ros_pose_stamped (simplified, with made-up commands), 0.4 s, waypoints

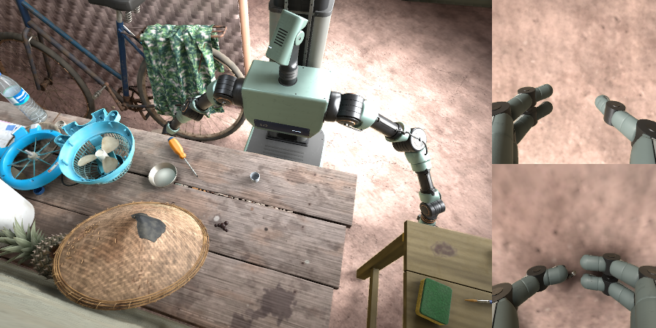R 15 -675 1, -3 1 -100, 93 -36 -3, 13, tips 0 -15 129, 12 15 130, -12 14 130. L 232 733 96, 19 21 -96, 74 -67 -1, 50, tips 0 34 146, 12 -33 146, -12 -33 147. Camera 856 131 1497, -49 -21 -85, -28 96 -7
right_pose: {position: {x: 0.0147, y: -0.6746, z: 0.0009}, orientation: {x: -0.823, y: -0.568, z: 0.011, w: 0.012}}
right_gripper: {position: 0.0127}
right_thumb: {thumb_x: 0.0000, thumb_y: -0.0153, thumb_z: 0.1293}
right_index: {index_x: 0.0115, index_y: 0.0146, index_z: 0.1303}
right_middle: {middle_x: -0.0115, middle_y: 0.0145, middle_z: 0.1304}
left_pose: {position: {x: 0.2315, y: 0.7325, z: 0.0960}, orientation: {x: -0.906, y: -0.399, z: -0.130, w: 0.061}}
left_gripper: {position: 0.0499}
left_thumb: {thumb_x: 0.0000, thumb_y: 0.0340, thumb_z: 0.1456}
left_index: {index_x: 0.0115, index_y: -0.0328, index_z: 0.1463}
left_middle: {middle_x: -0.0115, middle_y: -0.0333, middle_z: 0.1468}

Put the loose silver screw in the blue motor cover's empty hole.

right_pose: {position: {x: 0.0149, y: -0.6743, z: 0.0007}, orientation: {x: -0.823, y: -0.567, z: 0.011, w: 0.012}}
right_gripper: {position: 0.0028}
right_thumb: {thumb_x: 0.0000, thumb_y: -0.0103, thumb_z: 0.1294}
right_index: {index_x: 0.0115, index_y: 0.0095, index_z: 0.1303}
right_middle: {middle_x: -0.0115, middle_y: 0.0095, middle_z: 0.1304}
left_thumb: {thumb_x: 0.0000, thumb_y: 0.0340, thumb_z: 0.1452}
left_index: {index_x: 0.0115, index_y: -0.0332, index_z: 0.1463}
left_middle: {middle_x: -0.0115, middle_y: -0.0334, middle_z: 0.1460}
